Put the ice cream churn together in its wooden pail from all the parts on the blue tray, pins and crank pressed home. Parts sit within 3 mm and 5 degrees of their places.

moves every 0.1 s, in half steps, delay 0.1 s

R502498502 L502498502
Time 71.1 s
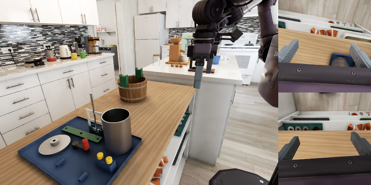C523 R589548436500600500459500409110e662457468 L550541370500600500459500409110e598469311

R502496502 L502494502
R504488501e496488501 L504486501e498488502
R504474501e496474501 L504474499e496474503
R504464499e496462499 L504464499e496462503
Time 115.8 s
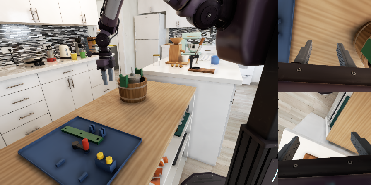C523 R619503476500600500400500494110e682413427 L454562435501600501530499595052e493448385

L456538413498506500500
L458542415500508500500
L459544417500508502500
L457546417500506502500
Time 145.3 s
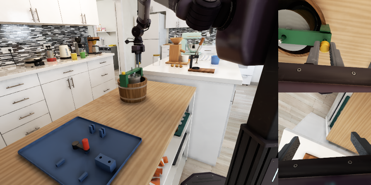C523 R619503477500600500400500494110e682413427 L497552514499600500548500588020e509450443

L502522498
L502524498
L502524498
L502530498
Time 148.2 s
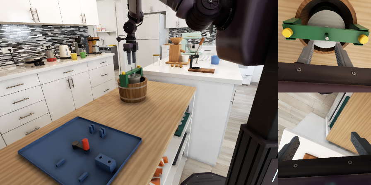C523 R619503476500600500400500494110e682413427 L485546487500600501548500588044e497446418

L456510401498500502506
L456516399
L458520401500502500500
L459524403
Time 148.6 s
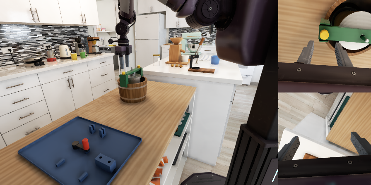C523 R619503477500600500400500494110e682413427 L475549466499600500548500588044e492449398

L456526401
L457528403
L459530405
L459534405
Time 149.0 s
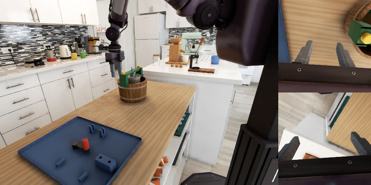C523 R619503476500600500400500494110e682413427 L465555445500600501549500587050e494446386

L459536405
L459536407
L459538409
L459540409
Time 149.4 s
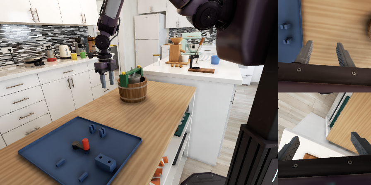C523 R619503477500600500400500494110e682413427 L456563425500600500549500587050e496445380

L461542408
L461542408
L462544410
L460544411
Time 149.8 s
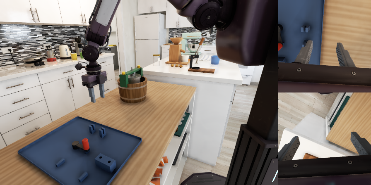C523 R619503477500600500400500494110e682413427 L447573405500600500549500587050e495448378

L460546411
L462546410
L464546412
L465542420
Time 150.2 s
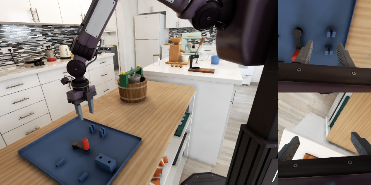C523 R619503477500600500400500494110e682413427 L438584385500600500549500587050e491456378

L470538429
L479526446
L485514466
L494506483
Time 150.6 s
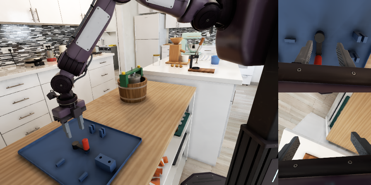C523 R619503476500600500400500494110e682413427 L431592370500600500549500587050e487466379

L501500494
hold
hold
L502520498
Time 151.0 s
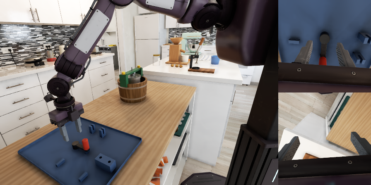C523 R619504477500600500400500494110e682413427 L430593368499600500549500587050e487468379

L502540498
L502546500
L502544498500500500460
L504540499500500500460
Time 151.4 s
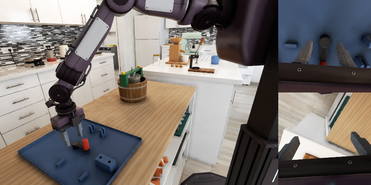C523 R619503477500600500400500494110e682413427 L430600367500600500549500587050e485474381

L502530500500500500460
L502514500
L504502499500500500461
hold
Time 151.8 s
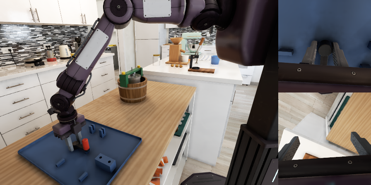C523 R619504477500600500400500494110e682413427 L430607368500600500549500587028e484482384

hold
hold
hold
L507478507
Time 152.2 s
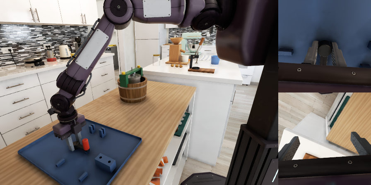C523 R619503477500600500400500494110e682413427 L430607368500600500549500587027e484482385

L515456522500502502500
L525440547500512502500e514428470
L536434572500524500500e515430480
L540432583500532498500e517434494
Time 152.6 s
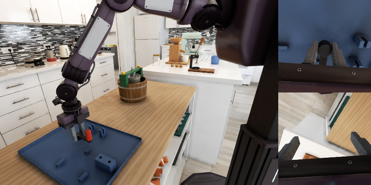C523 R619504476500600500400500494110e682413427 L433598375499600500554500584027e486471380

L540436585500534498500e516442502
L540442585500534498500e515452504
L540442583500536500500
L540444583500536500500
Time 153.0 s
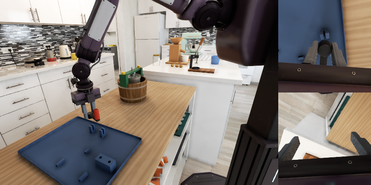C523 R619503477500600500400500494110e682413427 L442585394499600500574501567027e490457379

L542444585502536498500
L542446587502536498500
L542448587500534500500
L542452587500534500500
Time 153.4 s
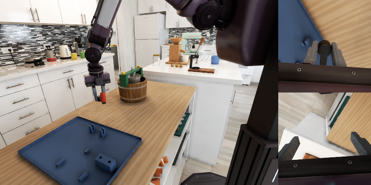C523 R619504477500600500400500494110e682413427 L450573414500600500590500544027e494448381

L544452587500534500500
L544452589500536500500
L544454589500536498500
L544456589500536498500
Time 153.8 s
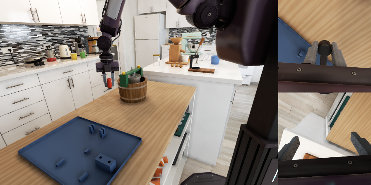C523 R619504477500600500400500494110e682413427 L459562434499600500598501518027e496443386

L545460591500536500500
L545462593500534500500
L545462591502534500500
L545464593502536500500
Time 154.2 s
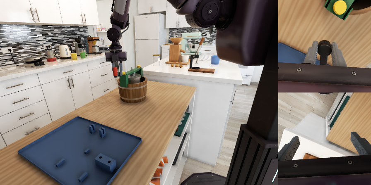C523 R619504477500600500400500494110e682413427 L468554454500600500600500491027e496442394

L545466593500536500500
L545472595500534500500
L547476597502534500500
L544486589502530500500
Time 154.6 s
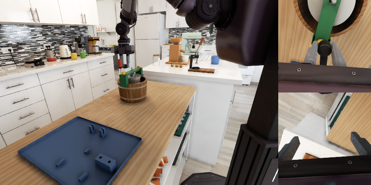C523 R619504477500600500400500494110e682413427 L478548475500600500594500465027e497441408

L538498576500522500500
L530508557502512500500
L519512534502506500500
L508506515
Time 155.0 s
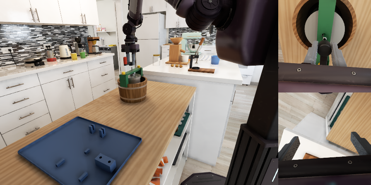C523 R619504477500600500400500494110e682413427 L485549491500600500588500452027e502441423

hold
hold
hold
hold
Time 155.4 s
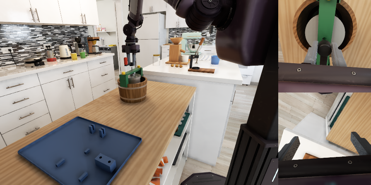C523 R619503476500600500400500494110e682413427 L485549492500600501587500451027e502442425

hold
L503506496498498502500
L503516496496498503500
L501522496
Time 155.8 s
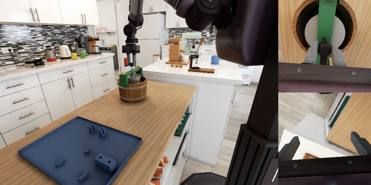C523 R619503477500600500400500494110e682413427 L486551492499600499588500452027e502442426

L502522498
L504522497
L504520497
L501526494
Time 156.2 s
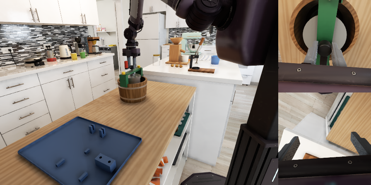C523 R619503476500600500400500494110e682413427 L486555492499600499588500452027e502444428

L499534494
L499534494
L499526496
L500510498
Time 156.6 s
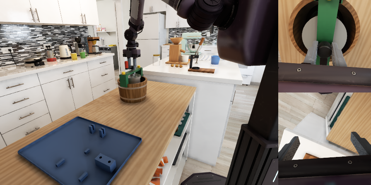C523 R619503476500600500400500494110e681413427 L486556493499600499588501452028e502446429

L500496500
L502494500
hold
L504494497
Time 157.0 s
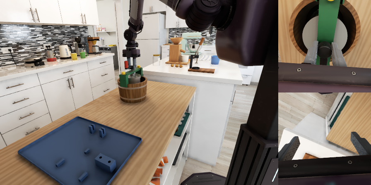C523 R618504477500600500400500494110e681413427 L486556493499600498588500452027e502445429

hold
hold
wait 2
L504494497
hold
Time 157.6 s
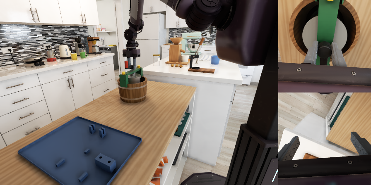C523 R619503477500600500400500494110e682413427 L486556493499600499588500452027e502445429

hold
hold
L504496497500500500523
hold
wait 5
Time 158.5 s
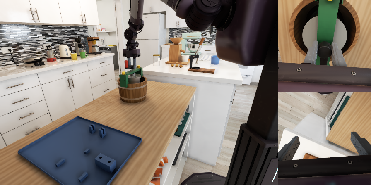C523 R619503477500600500400500494110e682413427 L486556493499600499588500452027e502445429

L502498498
hold
hold
L501488496
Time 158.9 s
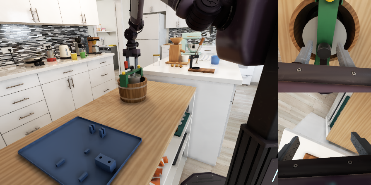C523 R619503477500600500400500494110e682413427 L486556493499600499588500452050e502445429

L501468496
L505442495
L511420490e507474475
L523416479e499478462
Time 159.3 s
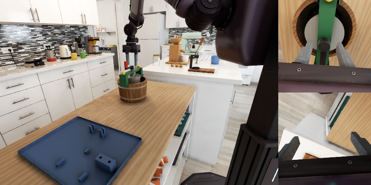C523 R619504477500600500400500494110e682413427 L486547493499600499588500452050e504441427

L540426466e500476456
L543444462
L534460469
L522478481
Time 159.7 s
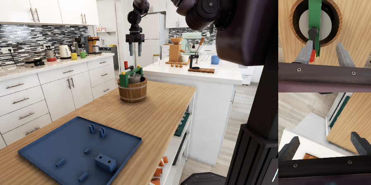C523 R619503476500600500400500494110e682413427 L494532486499600499588501452050e503436416

L511490492
L504498497
hold
hold
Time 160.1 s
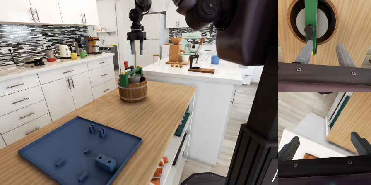C523 R619504477500600500400500494110e682413427 L495531485499600499588500452050e504434413

hold
hold
L503498496
L503498496
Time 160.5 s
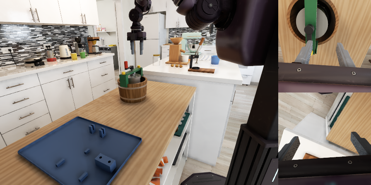C523 R619503476500600500400500494110e682413427 L495531485499600499588500452050e504434413

hold
hold
hold
hold
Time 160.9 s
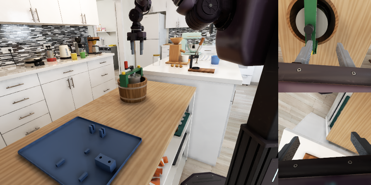C523 R619503477500600500400500494110e682413427 L495531485499600499588500452050e504434413

hold
hold
hold
hold
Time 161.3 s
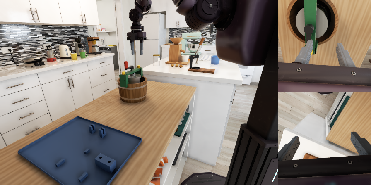C523 R619504477500600500400500494110e682413427 L496531485499600499588500452050e504434413

done
